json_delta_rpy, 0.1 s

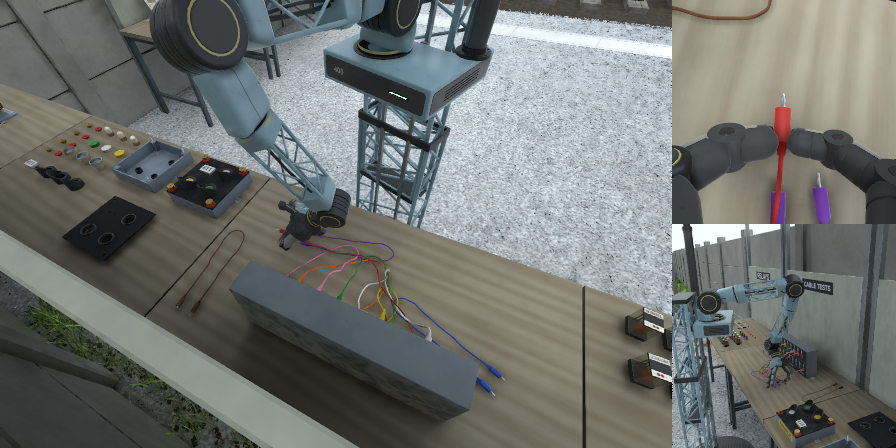R 478 -18 52, 21 -63 -75, -90 -41 10, 6, tips 0 -17 158, 30 104 172, 0 13 160, -30 107 170. Camera 781 546 855, -43 -46 -78, -70 71 -3

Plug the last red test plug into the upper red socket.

{"arm": {"grip": 0.00, "index": {"index_x": 0.0, "index_y": -1.4, "index_z": 0.5}, "ring": {"ring_x": 0.0, "ring_y": -2.4, "ring_z": 1.4}}}
